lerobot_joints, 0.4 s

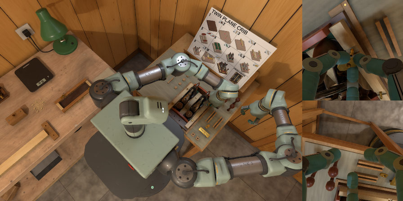R joints 96 44 -109 83 -110 91 26, 559 -313 146, 0 0 -100, -96 26 0, 39, tips 0 -28 146, 24 14 147, -24 14 146. L joints 87 -14 -109 59 -115 97 -47, 499 -109 82, -1 16 -99, -1 -99 -16, 9, tips 0 10 145, 12 -6 146, -12 -7 146. Torso joints 430. Base. Camera -53 -159 1153, 28 27 -92, 70 -72 0
{"right_j1.pos": 96.2, "right_j2.pos": 44.3, "right_j3.pos": -108.9, "right_j4.pos": 83.0, "right_j5.pos": -110.4, "right_j6.pos": 90.6, "right_j7.pos": 25.7, "right_grip.pos": 28, "right_thumb_x.pos": 0.0, "right_thumb_y.pos": -27.7, "right_thumb_z.pos": 146.3, "right_index_x.pos": 23.6, "right_index_y.pos": 13.7, "right_index_z.pos": 146.6, "right_middle_x.pos": -24.2, "right_middle_y.pos": 13.9, "right_middle_z.pos": 146.5, "left_j1.pos": 86.6, "left_j2.pos": -14.0, "left_j3.pos": -109.3, "left_j4.pos": 58.8, "left_j5.pos": -115.2, "left_j6.pos": 97.4, "left_j7.pos": -47.0, "left_grip.pos": 6, "left_thumb_x.pos": 0.0, "left_thumb_y.pos": 9.8, "left_thumb_z.pos": 145.3, "left_index_x.pos": 12.2, "left_index_y.pos": -5.9, "left_index_z.pos": 146.1, "left_middle_x.pos": -12.3, "left_middle_y.pos": -6.8, "left_middle_z.pos": 146.1, "t1.pos": 430.2, "forward.pos": 0.0, "left.pos": 0.0, "turn_left.pos": 0.0}

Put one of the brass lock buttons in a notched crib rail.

{"right_j1.pos": 96.2, "right_j2.pos": 44.3, "right_j3.pos": -108.9, "right_j4.pos": 83.1, "right_j5.pos": -110.4, "right_j6.pos": 90.6, "right_j7.pos": 25.7, "right_grip.pos": 28, "right_thumb_x.pos": 0.0, "right_thumb_y.pos": -27.9, "right_thumb_z.pos": 146.3, "right_index_x.pos": 24.0, "right_index_y.pos": 13.7, "right_index_z.pos": 146.7, "right_middle_x.pos": -23.8, "right_middle_y.pos": 13.7, "right_middle_z.pos": 146.8, "left_j1.pos": 84.3, "left_j2.pos": -14.9, "left_j3.pos": -110.1, "left_j4.pos": 55.8, "left_j5.pos": -115.1, "left_j6.pos": 96.3, "left_j7.pos": -48.4, "left_grip.pos": 0, "left_thumb_x.pos": 0.0, "left_thumb_y.pos": 3.0, "left_thumb_z.pos": 142.1, "left_index_x.pos": -2.8, "left_index_y.pos": -0.7, "left_index_z.pos": 138.1, "left_middle_x.pos": 3.4, "left_middle_y.pos": -1.2, "left_middle_z.pos": 138.0, "t1.pos": 430.2, "forward.pos": 0.0, "left.pos": 0.0, "turn_left.pos": 0.0}
